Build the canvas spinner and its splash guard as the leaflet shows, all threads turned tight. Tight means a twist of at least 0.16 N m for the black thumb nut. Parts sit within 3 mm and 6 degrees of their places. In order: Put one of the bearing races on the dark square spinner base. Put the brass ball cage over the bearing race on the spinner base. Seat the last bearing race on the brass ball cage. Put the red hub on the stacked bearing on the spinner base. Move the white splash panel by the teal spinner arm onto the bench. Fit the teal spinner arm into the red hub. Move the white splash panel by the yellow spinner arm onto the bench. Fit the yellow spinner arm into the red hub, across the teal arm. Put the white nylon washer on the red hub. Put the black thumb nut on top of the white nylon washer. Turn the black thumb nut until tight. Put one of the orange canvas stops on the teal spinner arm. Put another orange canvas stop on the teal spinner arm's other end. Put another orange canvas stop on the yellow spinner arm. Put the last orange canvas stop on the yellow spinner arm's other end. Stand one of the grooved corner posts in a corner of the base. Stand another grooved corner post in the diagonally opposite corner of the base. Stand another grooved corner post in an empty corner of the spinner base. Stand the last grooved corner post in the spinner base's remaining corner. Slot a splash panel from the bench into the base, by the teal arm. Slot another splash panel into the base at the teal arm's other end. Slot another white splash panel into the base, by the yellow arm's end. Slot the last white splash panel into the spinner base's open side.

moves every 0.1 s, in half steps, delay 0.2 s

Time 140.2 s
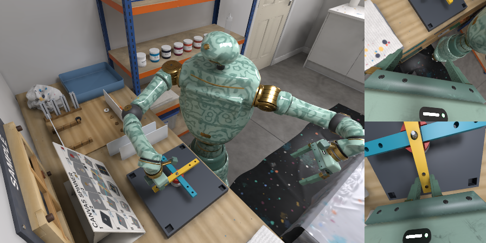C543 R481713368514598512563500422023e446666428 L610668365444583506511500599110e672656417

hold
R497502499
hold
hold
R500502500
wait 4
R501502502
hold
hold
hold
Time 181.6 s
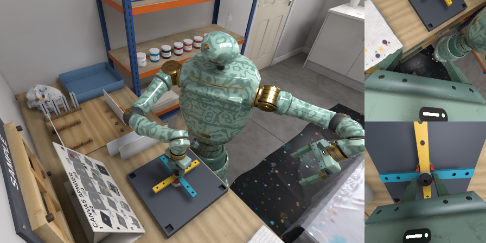C543 R499709383500600501580501439042e446670429 L610668364444583506511500599110e672656417

R500500500500394500500e506510501
R501500502500396500500e500500500
R498498501500402500500e498498501
R498498501500438500500
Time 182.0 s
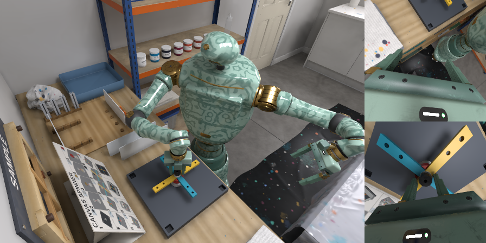C543 R499709382500600501599500514042e448675430 L610668364444583506511500599110e672656417

R500498500500478500500
R501500502
hold
R501500502500500500481
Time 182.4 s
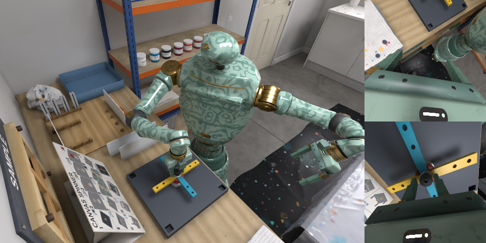C543 R499709382500600501587500549042e448675430 L610668364444583506511500599110e672656417

hold
hold
R497498499
R497498499500508500500
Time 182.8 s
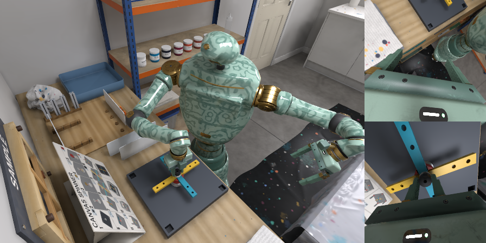C543 R499709383500600501587500549031e449675430 L610668365444583506511500599110e672656417

R497498499500544500500
R497498499498582501500
R497498499500602500500
R497498499500606500500
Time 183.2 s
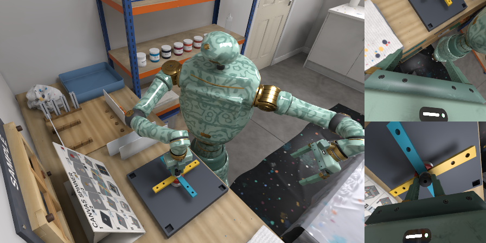C543 R499709383500600501595500530031e448674430 L610668365444583506511500599110e672656417

R497498499499608503500e489468495
R497498499501608502500
R497498499501606502500
R498498501499606503500
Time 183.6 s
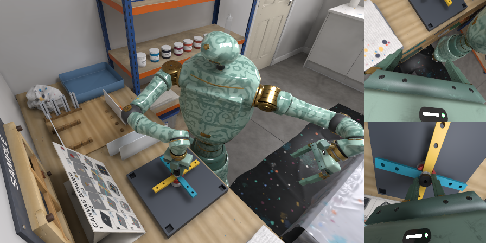C543 R499709383500600501589500454031e445667429 L610668365444583506511500599110e672656417

R498498501499608503500
R498498501501608502500e496468498
R498498501501606502500
R498498501501606502500
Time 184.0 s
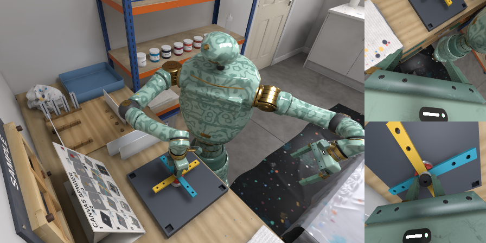C543 R499709382500600500530500405031e443659428 L610668364444583506511500599110e672656417

R498498501501606502500
R498498501501604502500
R498498501501604502500
R498498501501606502500
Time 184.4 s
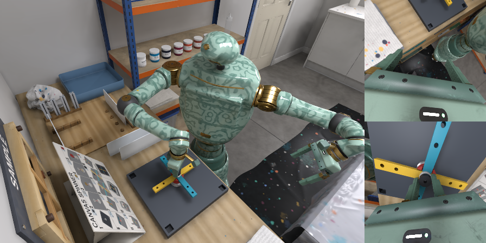C543 R499709382500600500454500411031e443653428 L610668365444583506511500599110e672656417

R498498501501606502500e503472498
R498498501501604502500
R498498501500606500500
R498498501498606501500
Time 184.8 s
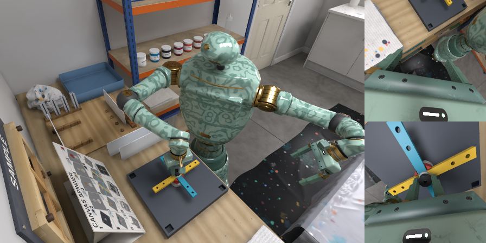C543 R499709382500600501405500469031e443646427 L610668365444583506511500599110e672656417

R498498501499606503500
R498498501501606502500
R498498501501604502500
R497498502501598502500
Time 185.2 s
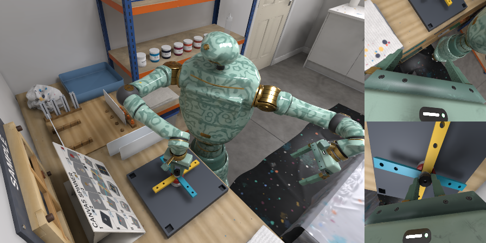C543 R499709382500600500411500546031e444639427 L610668365444583506511500599110e672656417

R497498502501562502500
R497498502501522502500
hold
hold
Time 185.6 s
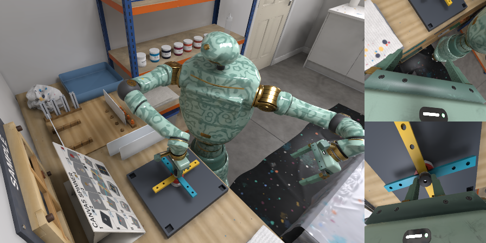C543 R499709382501600500449500586031e446632427 L610668364444583506511500599110e672656417

R499500503501500502511
R499500503501492502500
R502500503501454502500
R501500502500416500500
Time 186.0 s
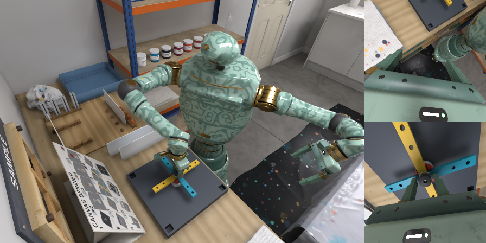C543 R499709382500600500448500586042e446632427 L610668365444583506511500599110e672656417

R500500500500398500500
R498500501500394500500
R501498502500394500500
R501498502502394499500
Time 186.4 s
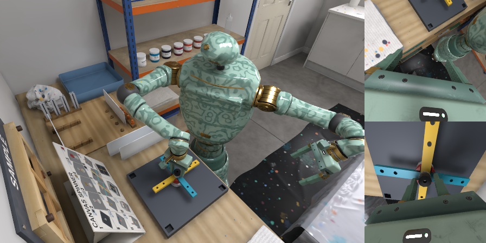C543 R499709383500600500409500542042e445637427 L610668364444583506511500599110e672656417

R500500500502396499500
R500500500499396498500
R500500500499394498500e495540503
R500498500500394500500
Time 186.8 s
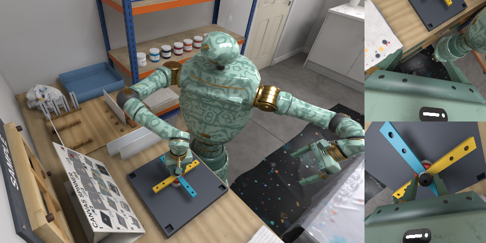C543 R499709383500600501406500466042e444644427 L610668364444583506511500599110e672656417

R500500500500394500500
R501500502500396500500
R501500502500396500500
R500498500500394500500
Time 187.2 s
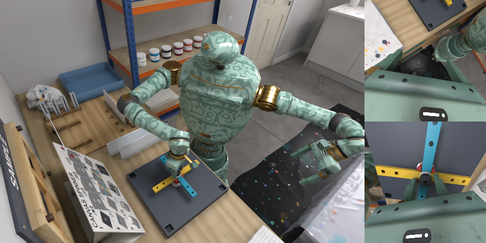C543 R499709383500600501458501409042e443651428 L610668364444583506511500599110e672656417

R500498500500394500500e504538502
R500500500500396500500
R501500502500394500500
R498500501499394498500
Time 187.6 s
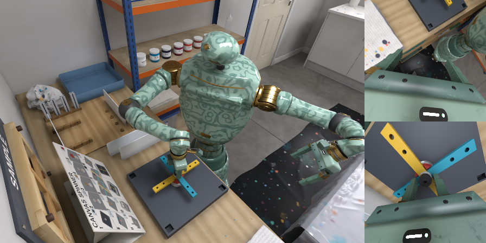C543 R499709383500600501535501406042e443658428 L610668365444583506511500599110e672656417

R498500501499396498500
R498500501500396500500e509534503
R501498502500394500500
R501500502500394500500
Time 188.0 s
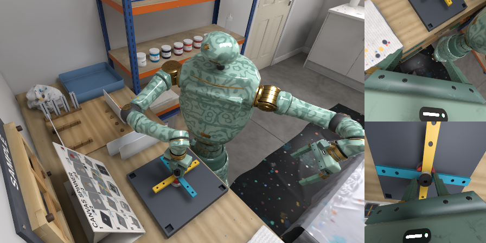C543 R499709383500600500591500458042e444665429 L610668365444583506511500599110e672656417

R500500500500394500500
R500500500500402500500e517534503
R500498500500438500500
hold
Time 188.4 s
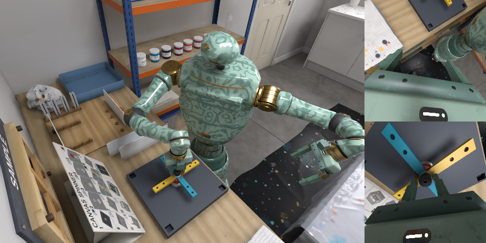C543 R499709383500600501594500534042e447672429 L610668365444583506511500599110e672656417

hold
hold
R501500502500500500481
hold
hold
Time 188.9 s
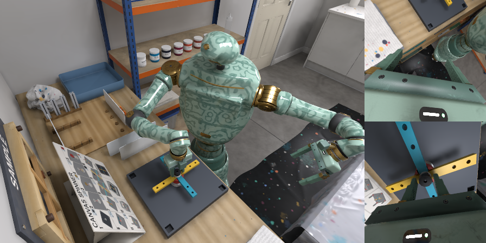C543 R499709383500600501586500551042e448675430 L610668364444583506511500599110e672656417

hold
R498500501500524500500
R498500501500566500500
R498500501500596500500
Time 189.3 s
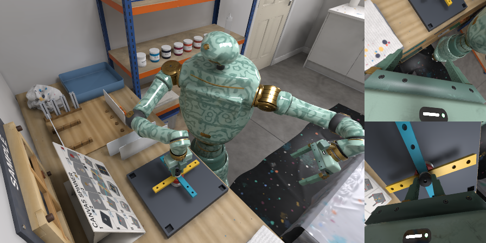C543 R499709383500600501586500551031e448675430 L610668364444583506511500599110e672656417

R499500503500606500500e488468496
R499500503501606502500
R501500502501606502500
R501500502499606503500e492470496
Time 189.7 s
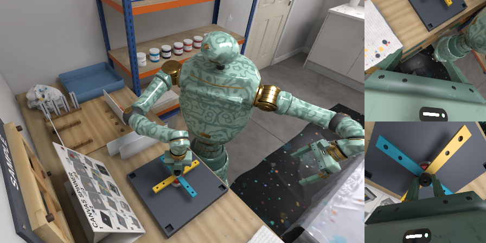C543 R499709383500600501598500483031e445667429 L610668364444583506511500599110e672656417

R499500503501604502500
R499500503501590502500
R499500503501562502500
R501498502500542500500
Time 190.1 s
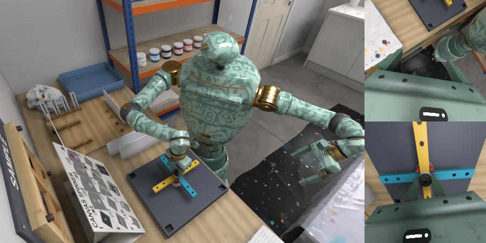C543 R499709382500600500565500424031e444663429 L610668364444583506511500599110e672656417

R501498502500536500500
R501498502501534502500
R501498502501534502500
R501500502500550500500
